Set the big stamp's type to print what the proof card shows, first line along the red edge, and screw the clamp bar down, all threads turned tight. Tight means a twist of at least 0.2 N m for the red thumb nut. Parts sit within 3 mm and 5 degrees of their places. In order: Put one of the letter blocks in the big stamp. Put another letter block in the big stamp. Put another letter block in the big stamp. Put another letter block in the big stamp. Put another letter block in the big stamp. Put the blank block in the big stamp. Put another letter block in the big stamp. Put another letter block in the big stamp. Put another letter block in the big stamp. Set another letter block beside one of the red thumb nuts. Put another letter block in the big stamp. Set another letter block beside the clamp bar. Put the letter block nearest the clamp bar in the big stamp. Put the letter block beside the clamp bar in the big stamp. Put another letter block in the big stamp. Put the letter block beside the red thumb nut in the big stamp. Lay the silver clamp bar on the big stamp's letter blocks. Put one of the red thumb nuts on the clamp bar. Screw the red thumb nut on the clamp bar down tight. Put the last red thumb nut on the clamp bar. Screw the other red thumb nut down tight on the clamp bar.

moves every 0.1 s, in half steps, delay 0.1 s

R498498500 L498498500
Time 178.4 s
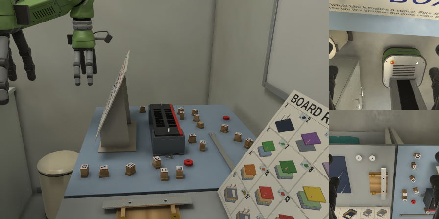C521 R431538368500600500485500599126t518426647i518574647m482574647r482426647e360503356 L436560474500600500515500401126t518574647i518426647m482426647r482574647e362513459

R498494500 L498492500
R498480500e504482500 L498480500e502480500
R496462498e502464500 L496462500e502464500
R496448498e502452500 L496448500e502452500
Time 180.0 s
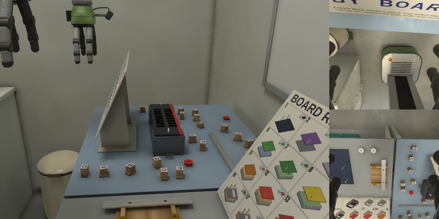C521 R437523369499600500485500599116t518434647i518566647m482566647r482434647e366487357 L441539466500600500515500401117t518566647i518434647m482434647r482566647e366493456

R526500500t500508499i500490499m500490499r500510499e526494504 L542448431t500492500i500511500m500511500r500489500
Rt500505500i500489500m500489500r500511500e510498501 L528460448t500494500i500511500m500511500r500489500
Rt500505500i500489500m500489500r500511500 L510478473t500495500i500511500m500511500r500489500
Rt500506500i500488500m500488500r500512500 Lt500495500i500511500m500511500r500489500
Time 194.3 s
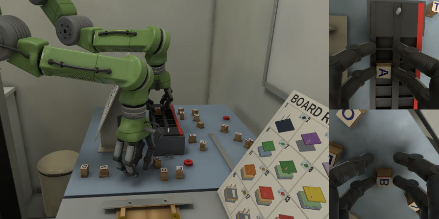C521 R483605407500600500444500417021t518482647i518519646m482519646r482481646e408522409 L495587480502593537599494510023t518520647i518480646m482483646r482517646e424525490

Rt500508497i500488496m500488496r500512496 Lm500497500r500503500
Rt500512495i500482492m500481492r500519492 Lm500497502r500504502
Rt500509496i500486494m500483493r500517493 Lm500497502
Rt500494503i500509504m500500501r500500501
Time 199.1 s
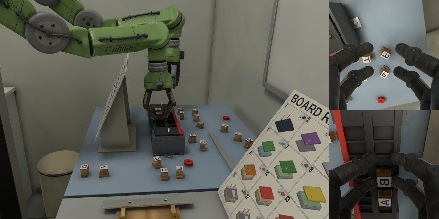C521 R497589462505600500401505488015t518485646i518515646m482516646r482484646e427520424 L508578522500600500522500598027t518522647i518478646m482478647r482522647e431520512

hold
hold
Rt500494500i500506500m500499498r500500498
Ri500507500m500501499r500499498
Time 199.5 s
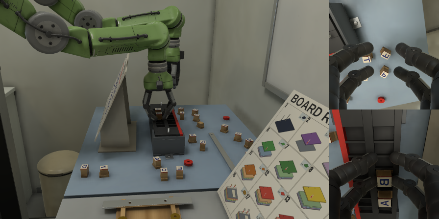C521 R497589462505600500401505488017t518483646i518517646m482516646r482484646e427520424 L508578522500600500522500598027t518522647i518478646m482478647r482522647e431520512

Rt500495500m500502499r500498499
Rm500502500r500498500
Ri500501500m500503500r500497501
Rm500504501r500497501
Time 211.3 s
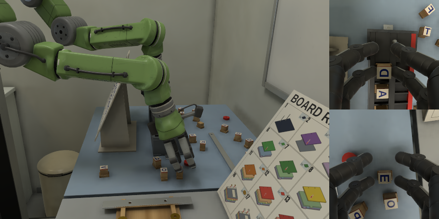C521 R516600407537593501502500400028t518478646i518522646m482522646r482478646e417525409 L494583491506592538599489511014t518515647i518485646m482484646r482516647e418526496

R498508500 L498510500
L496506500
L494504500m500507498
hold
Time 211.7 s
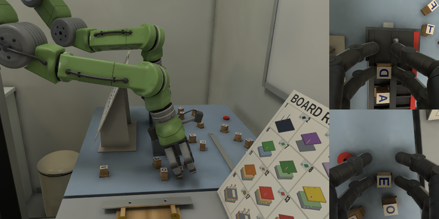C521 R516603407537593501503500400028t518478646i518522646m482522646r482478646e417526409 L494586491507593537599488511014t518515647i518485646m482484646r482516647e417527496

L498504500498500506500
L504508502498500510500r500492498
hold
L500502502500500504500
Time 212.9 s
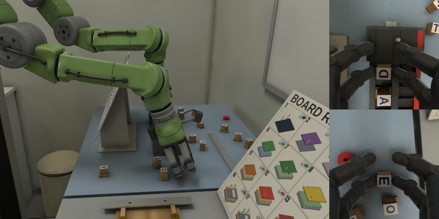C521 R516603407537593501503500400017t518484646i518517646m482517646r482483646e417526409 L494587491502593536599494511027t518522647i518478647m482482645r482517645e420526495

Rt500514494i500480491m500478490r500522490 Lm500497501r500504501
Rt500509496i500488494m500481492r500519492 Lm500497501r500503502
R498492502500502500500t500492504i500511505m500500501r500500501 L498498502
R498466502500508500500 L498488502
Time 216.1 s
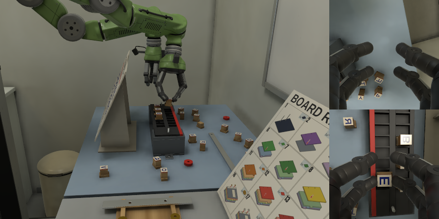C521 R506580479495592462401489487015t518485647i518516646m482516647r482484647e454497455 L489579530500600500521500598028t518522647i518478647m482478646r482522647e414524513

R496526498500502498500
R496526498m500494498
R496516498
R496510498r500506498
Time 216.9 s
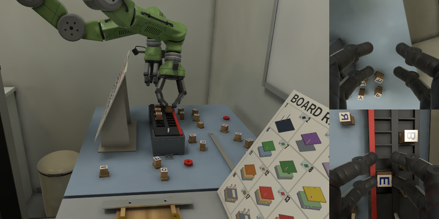C521 R506586480495592461401490488015t518485647i518516646m482516647r482484647e457494458 L489579530500600500521500598028t518522647i518478647m482478646r482522647e414524513

R494506496502500490500e467556478
R490504494502500492500
R492498494r500506498
R496498496500500498500
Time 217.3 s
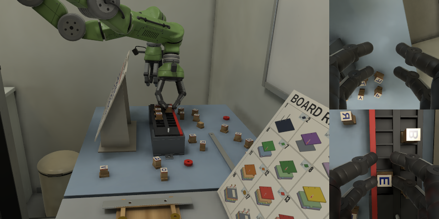C521 R506587480499593462401494488015t518485647i518516646m482516647r482484647e452502455 L489579530500600500521500598028t518522647i518478647m482478646r482522647e414523513

Rr500507498
hold
hold
hold
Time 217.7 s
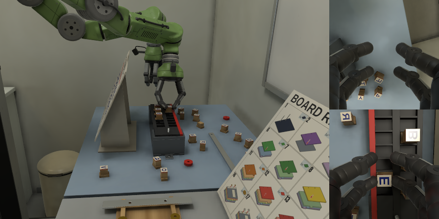C521 R506587480500593462401495488015t518485647i518516646m482516647r482484647e452503454 L490579530500600500521500598028t518522647i518478647m482478646r482522647e414523513

R494496496
Rm500493498
hold
hold
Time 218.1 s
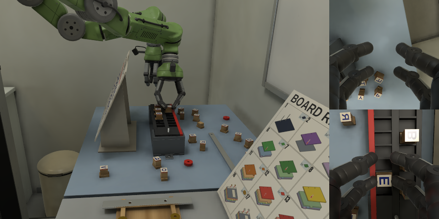C521 R505587479500593462401495488015t518485647i518516646m482516647r482484647e451503454 L489579530500600500521500598028t518522647i518478647m482478646r482522647e414523513

R496490498m500492497
R496482498
R496478496500500502500
R498476496500500504500r500508497
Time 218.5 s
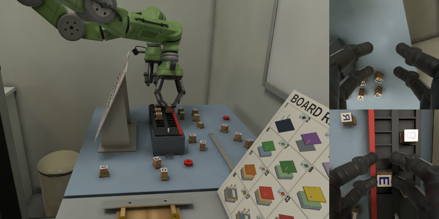C521 R505585480500593462401495488015t518485647i518516646m482516647r482484647e450504454 L490579530500600500521500598028t518522647i518478647m482478646r482522647e414523513

R500474496500500506500
R502472498500500508500
R500482498
hold
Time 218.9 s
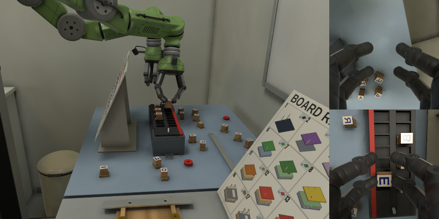C521 R506580479496593462401491488015t518485647i518516646m482516647r482484647e452502454 L489579530500600500521500598028t518522647i518478647m482478646r482522647e414523513

R496498496
hold
R496500496
R496512496
R498524498502500500500
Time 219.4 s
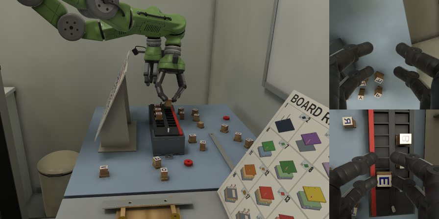C521 R506581479495592462401490488015t518485647i518516646m482516647r482484647e453501454 L489579530500600500521500598028t518522647i518478647m482478646r482522647e414523513

R498524498m500492497r500508497
R498518498
R498510498
R498504498
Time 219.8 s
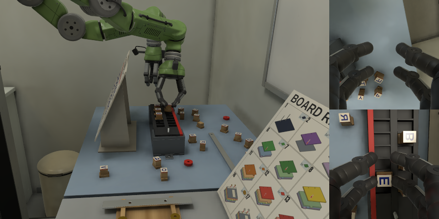C521 R506585480495593463401490488015t518485647i518516646m482516647r482484647e454499455 L490579530500600500521500598028t518522647i518478647m482478646r482522647e414523513

R498502496
R502500498502500498500
R498504498502500494500
R492508496502500490500r500509497
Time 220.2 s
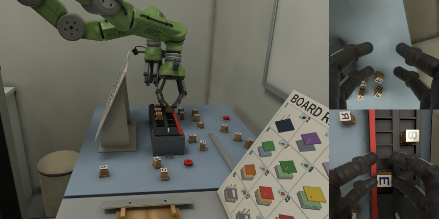C521 R506586480496593463401491488015t518485647i518516646m482516647r482484647e455498456 L489579530500600500521500598028t518522647i518478647m482478646r482522647e414523513

R490506496500500490500
R494500496
hold
hold
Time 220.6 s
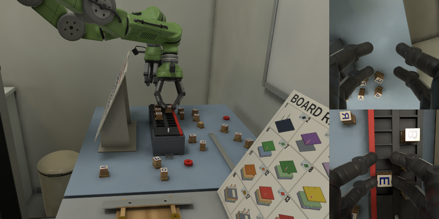C521 R506587479501593463401496488015t518485647i518516646m482516647r482484646e450505453 L489579530500600500521500598028t518522647i518478647m482478646r482522647e414523513

Rm500491496
hold
hold
R498498498
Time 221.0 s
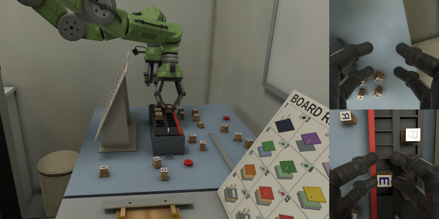C521 R506587479500593463401496488015t518485647i518516646m482516646r482484646e450505453 L490579530500600500521500598028t518522647i518478647m482478646r482522647e414523513

hold
hold
Rm500491497
hold
Rt500494500i500506500m500498498r500502498
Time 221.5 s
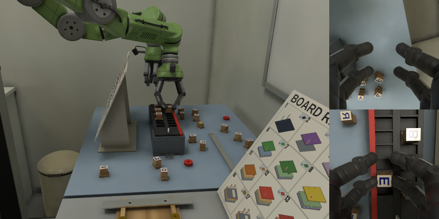C521 R506587480500593463401496488015t518485647i518516646m482516646r482484646e451504453 L489579530500600500521500598028t518522647i518478647m482478646r482522647e414523513

Rt500493500m500499498r500501498
Ri500505500m500500498r500500498
Rt500498500m500501499r500499499
Rm500502500r500498500
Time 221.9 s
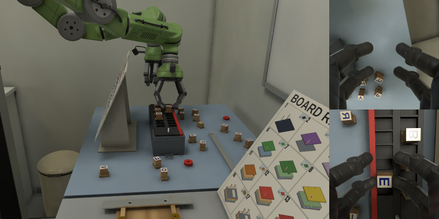C521 R506587480500593463401496488027t518478647i518521646m482517645r482483645e451504453 L489579530500600500521500598028t518522647i518478647m482478646r482522647e414523513

Rr500498500
Rm500503501r500497501
Rm500503502r500497501
R498492498r500497501
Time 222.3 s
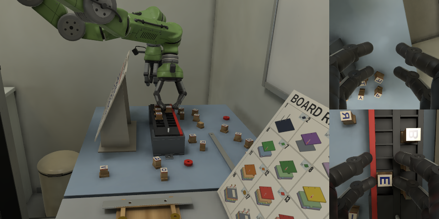C521 R506587480500593463401496488028t518478647i518522646m482520646r482480646e451504453 L489579530500600500521500598028t518522647i518478647m482478646r482522647e414523513

R498482498m500502501r500498501
R496468490500502500500
R495454474500508500500
R493456444500522500500
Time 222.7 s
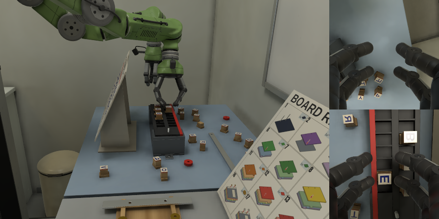C521 R506581478500593464401496490028t518478647i518522646m482522647r482478647e448507451 L490579530500600500521500598028t518522647i518478647m482478646r482522647e414523513

R490474405500540500500
R487494381498554500500
R488504371498564500500
R490506373498570500500e499514434 Le502502500
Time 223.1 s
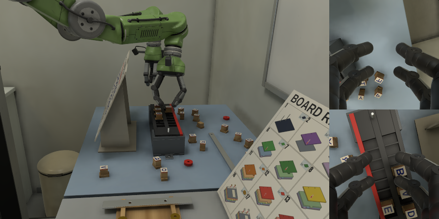C521 R503579456488593466403497525028t518478647i518522646m482522647r482478647e445514437 L489579530500600500521500598028t518522647i518478647m482478646r482522647e414523513

R490506373496572500500
R488506375496574500500 L498498500
R488508375496576500500
R488510375496574500500
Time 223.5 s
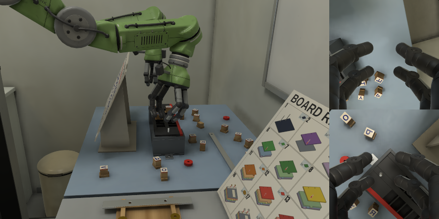C521 R501580431473593476429498571028t518478647i518522646m482522647r482478647e444517423 L489579530500600500521500598028t518522647i518478647m482478646r482522647e414524513

R488518375496570502500
R487536385498566502500
R491558399496560500500
R493568430496546500500
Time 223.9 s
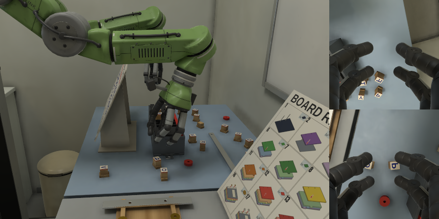C521 R499588408464593490470499595028t518478647i518522646m482522647r482478647e445521411 L489579530500600500521500598028t518522647i518478647m482478646r482522647e414524513

R496566464498530500500
R496546490498516498500
R498520500
R498504502
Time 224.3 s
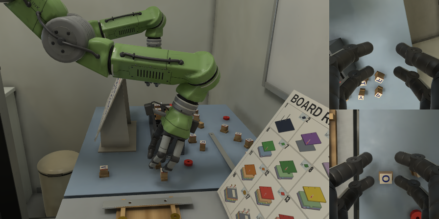C521 R498598403462592494485500599028t518478647i518522646m482522647r482478647e447522408 L490579530500600500521500598028t518522647i518478647m482478646r482522647e414524513

R498498502
hold
hold
hold
hold
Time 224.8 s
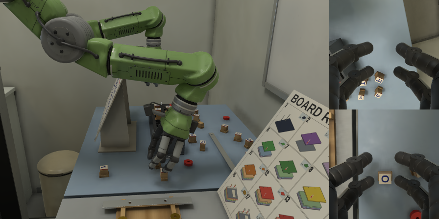C521 R498598403463593494485500599028t518478647i518522646m482522647r482478647e446522408 L489579530500600500521500598028t518522647i518478647m482478646r482522647e414524513

hold
R498512502
R498524504502502500500
R498524504
R500518500
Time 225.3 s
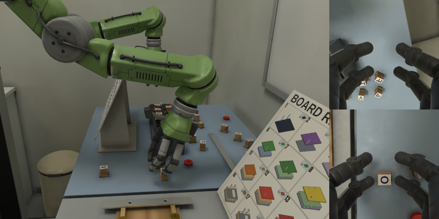C521 R498600404462593494485500599028t518478647i518522646m482522647r482478647e447522408 L489579530500600500521500598028t518522647i518478647m482478646r482522647e414524513

hold
hold
hold
hold
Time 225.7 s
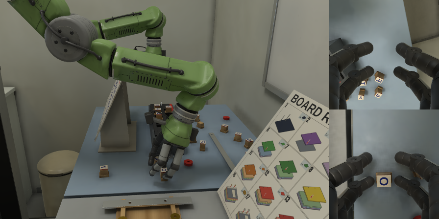C521 R499603404462593495485499599028t518478647i518522646m482522647r482478647e448521408 L489579530500600500521500598028t518522647i518478647m482478646r482522647e414524513

Rt500503500i500498500m500497500r500503500
Rt500505500i500495500m500495500r500505500
Rt500505500m500495500r500505500
Rt500502500i500498500m500498500r500502500
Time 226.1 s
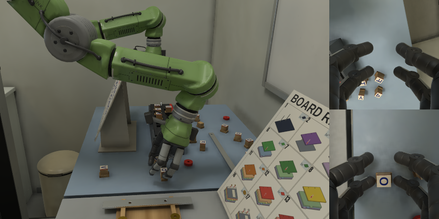C521 R499603404463593495485499599021t518482647i518519646m482519647r482481647e448521408 L489579530500600500521500598028t518522647i518478647m482478646r482522647e414524513

Rt500506498i500492497m500492497r500508497
Rt500511496i500485494m500484494r500516494
R496494502t500513495i500483493m500481492r500519492
R498472502500494500500t500507497i500490496m500484494r500516494
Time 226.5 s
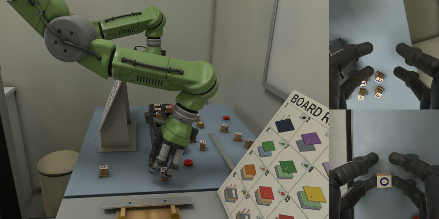C521 R499603404463593495485499599006t518488645i518511644m482516646r482484646e448521408 L489579530500600500521500598028t518522647i518478647m482478646r482522647e414524513

R498444506498484500500t500492503i500510505m500500501r500500501
R497414520498466498500
R494402540496450500500
R493410566496440500500
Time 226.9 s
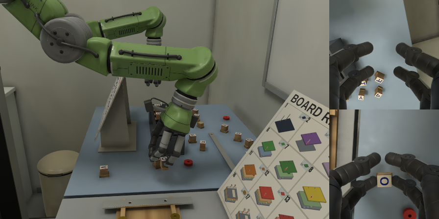C521 R499593405465593490474500596009t518487646i518512645m482517647r482483647e444522410 L490579530500600500521500598028t518522647i518478647m482478646r482522647e414524513

R492430590496432500500r500502500
R493456608496426500500
R493476616496424500500m500498499
R491488616496424498500r500503499
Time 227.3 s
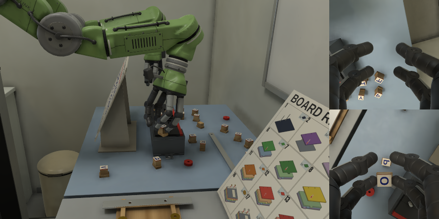C521 R498577425477593470428504569015t518485646i518515647m482517647r482483647e438520422 L489579530500600500521500598028t518522647i518478647m482478646r482522647e414524513

R489492616496426498500m500497499
R489494616498428496500
R491494616500430496500r500503499
R491498612502438496500
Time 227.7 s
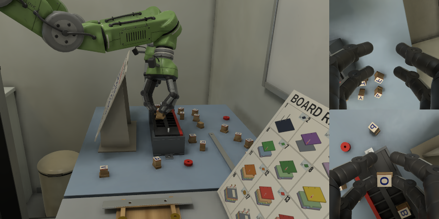C521 R497576449498592461403508522015t518485646i518515647m482517647r482483647e433520432 L489579530500600500521500598028t518522647i518478647m482478646r482522647e414524513

R491502602502450496500m500496499r500504498
R493514570502466498500
R496522536502480498500
R497518512
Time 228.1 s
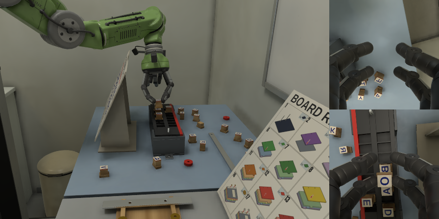C521 R496578467512592462401509490015t518485646i518515647m482517647r482484647e432520438 L489579531500600500521500598028t518522647i518478647m482478646r482522647e414524513

hold
R498500496m500495499r500504499
R498500496
hold
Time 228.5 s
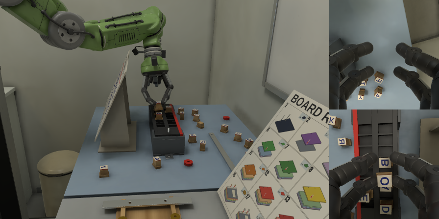C521 R496580468513592463401510488015t518485646i518515647m482517647r482484647e432520438 L489579530500600500521500598028t518522647i518478647m482478646r482522647e414524513

R498502498
R500514496500502502500
R500526494500504502500m500495498r500505499
R500526494500504500500
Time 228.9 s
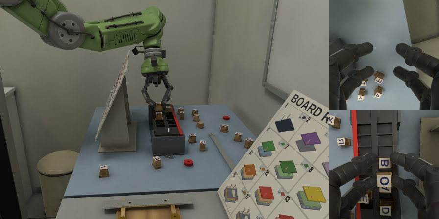C521 R496582468512592463401509489015t518485646i518515647m482516647r482483647e432520438 L489579530500600500521500598028t518522647i518478647m482478646r482522647e414524513

R500518496
R498510498
R496506498r500506498
R494502498m500495498
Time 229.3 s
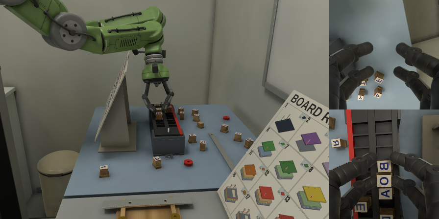C521 R496585468512592463401509491015t518485646i518515647m482516647r482483647e433521439 L489579530500600500521500598028t518522647i518478647m482478646r482522647e414524513

R494502498
R500504498500500506500r500506498
R504508498499500512500
hold
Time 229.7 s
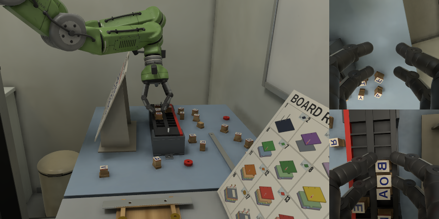C521 R496586468511592463401508491015t518485646i518515647m482516647r482484647e433521439 L489579530500600500521500598028t518522647i518478647m482478646r482522647e414524513

Rr500507498
hold
Rm500494498
hold
